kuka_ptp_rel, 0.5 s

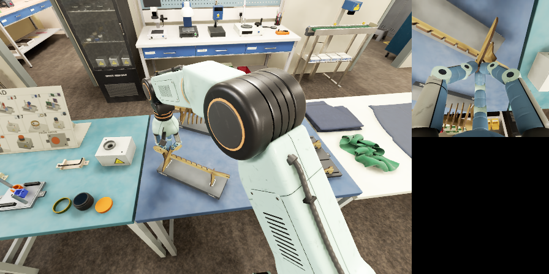R joints -28 34 75 -2 64 -28, 509 278 145, -1 3 -100, 55 83 2, 2, tips 0 -13 146, 5 3 147, -7 3 146. Torso joints 276. Base. Camera 52 199 662, 68 -10 -73, -14 -99 0

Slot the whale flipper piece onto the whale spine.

PTP_REL {A1 -0.09, A2 0.32, A3 0.99, A4 -0.39, A5 -1.68, A6 0.77}
GRIP(0.0)
SET_thumb({thumb_x 0.0, thumb_y 2.2, thumb_z -0.8})
SET_index({index_x -3.7, index_y -1.8, index_z -2.8})
SET_middle({middle_x 4.1, middle_y -2.5, middle_z -2.3})
